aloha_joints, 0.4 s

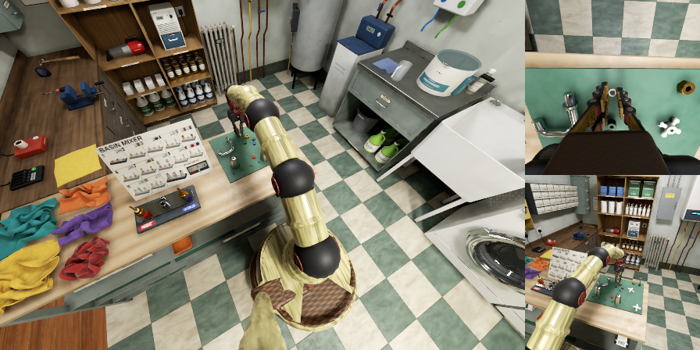R joints 0 56 15 48 0 61 -10, 830 2 27, 0 0 -100, 17 -99 0, 16. Torso joints 245. Base. Camera 43 167 860, 46 -19 -87, -38 -93 0
[-0.001, 0.983, 0.260, 0.831, 0.002, 1.063, -0.169, 0.12, 0.245, 0.000, 0.000, 0.000]

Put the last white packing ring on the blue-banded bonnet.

[-0.008, 0.940, 0.280, 0.873, 0.000, 1.047, -0.161, 0.07, 0.245, 0.000, 0.000, 0.000]
